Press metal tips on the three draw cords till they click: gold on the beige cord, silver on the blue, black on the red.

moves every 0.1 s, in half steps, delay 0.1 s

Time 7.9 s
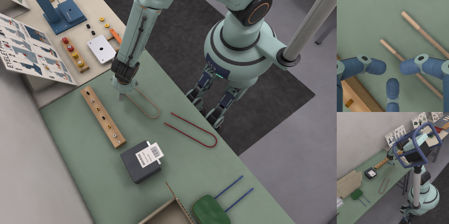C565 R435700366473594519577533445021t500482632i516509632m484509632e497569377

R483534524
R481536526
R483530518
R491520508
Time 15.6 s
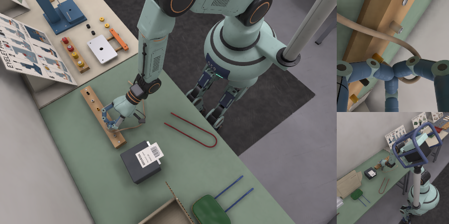C565 R425696323430550449460413470001t500493629i509503632m492503632e492582368

R496502499
R491502498
R498502500
R507502503
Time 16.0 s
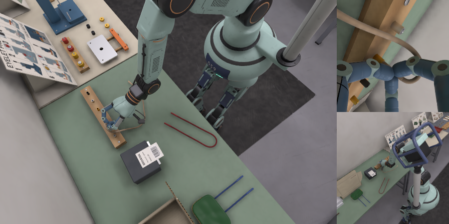C565 R424697323430550449460413470001t500493629i509503632m492503632e491583368

R502502502
R496504499
hold
R502504500
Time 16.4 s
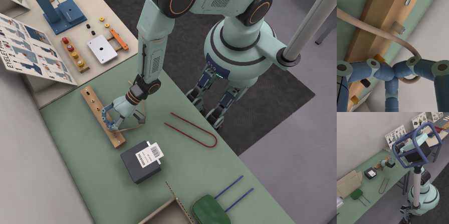C565 R424697323430550449460413470001t500493628i508503632m492503632e491583368

Rt500510494
hold
hold
R500500500
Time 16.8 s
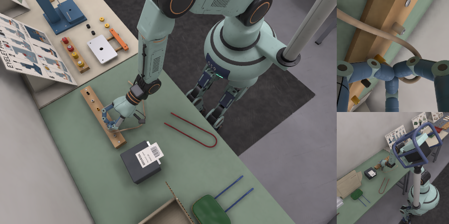C565 R425697323430550449460413470000t500493629i508504633m492503633e491583368

R498496500
hold
R498498498
R500502498
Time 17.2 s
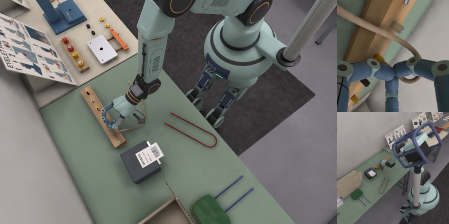C565 R424696323430550449460413470000t500493629i508504633m492503633e491582368

hold
R496502499
R492502500
R498502500
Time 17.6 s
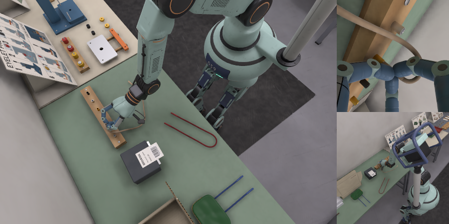C565 R424697323430550449460413470000t500493629i508504633m492503633e491583368

R507502503
R502502502
R495502497
R496502499
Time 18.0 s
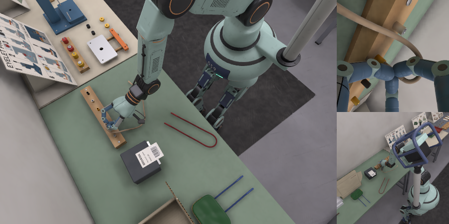C565 R424697323430550449460413470000t500493629i508503633m492503633e491583368

R502502502
Rt500510493i479489481m521489480
hold
Rt500511493
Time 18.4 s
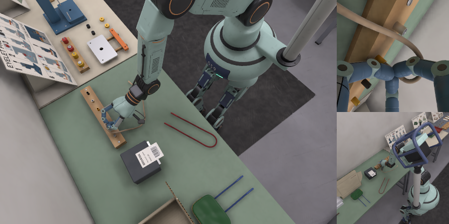C565 R424697323430550449460413470000t500493629i508503633m492503633e491583368

hold
Rt500510493i481490482m520490482
R500502502503500495500t500508495i483492485m518491485
R502502502508500488500t500506496i485493487m516492487
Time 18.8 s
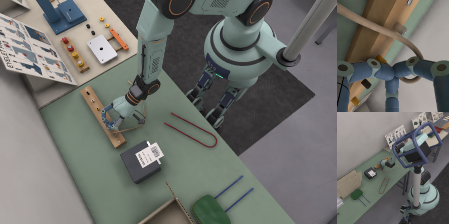C565 R424697323431551449459414470000t500493629i508503633m492503633e491583368

R502500502513500483500t500506497i486493489m515493489
R503502504514500481500t500505497m514493489
R502502502514500481500i487494490m514493490
R502502502513500483500t500504497i487494490
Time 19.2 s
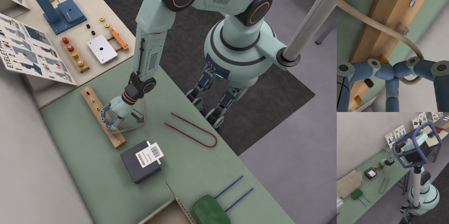C565 R424698323436561453451421464000t500494630i508504633m492504633e493579370

R502504502508500488500i488494491m513494491
hold
Rt500504498
Ri488494491
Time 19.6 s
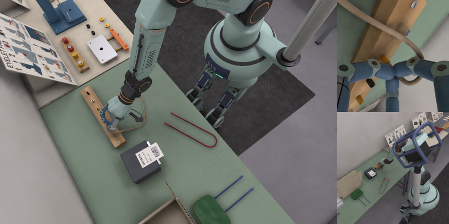C565 R425698323442569457444428459000t500494630i508504634m492504634e494577370

hold
R500500500
hold
Rt500504497
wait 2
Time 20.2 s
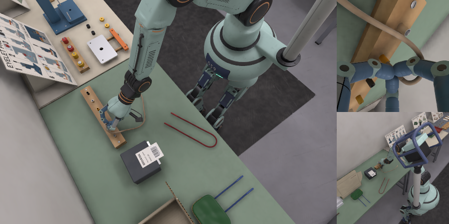C565 R424698323442569457444428459000t500494631i508504634m492504634e494577370

R500502502
R502504502500498500500
R502504502
hold
hold
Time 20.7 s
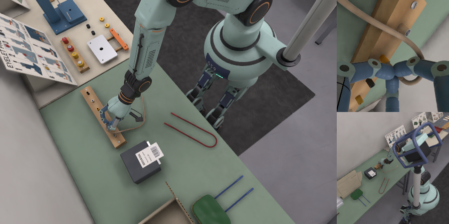C565 R425698323442569457445428459000t500494631i508504634m492504634e494577371

hold
R502506502500500502500t500508494i483491485m518490485
R503510504497500505500t500512490i478488478m523487478
R503514504i477487478
R503518504498500500500m524487477
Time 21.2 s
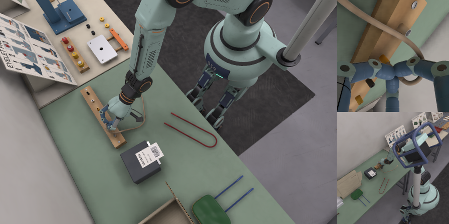C565 R425698324441567456446426460000t500495631i508504634m492504634e494577370

R502518502
R502520502
hold
hold
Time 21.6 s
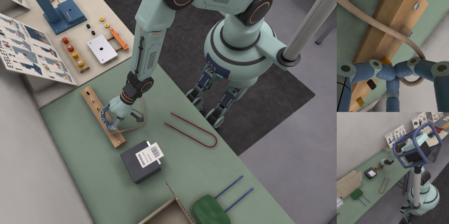C565 R425699324440566455447425461000t500495630i508505634m492505634e493579370

R502514502
R502514502
Rt500511490
R500512502
